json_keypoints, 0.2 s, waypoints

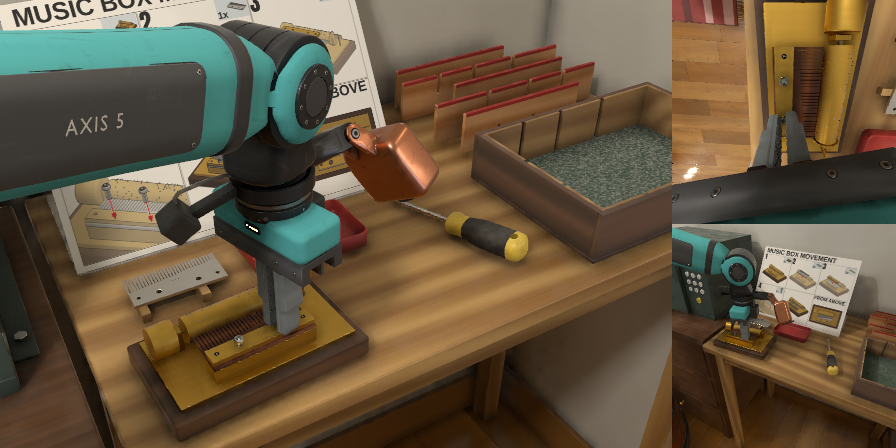R 680 98 69, -1 0 -100, 10 100 0, 8. Camera 305 -272 524, 64 52 -56, 62 -78 -2
{"arm": {"points": [680.6, 97.9, 188.6, 678.2, 83.9, 68.7, 680.9, 111.3, 68.6]}}

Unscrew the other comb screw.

{"arm": {"points": [679.9, 97.8, 187.8, 684.4, 89.2, 67.8, 674.1, 106.4, 67.8]}}
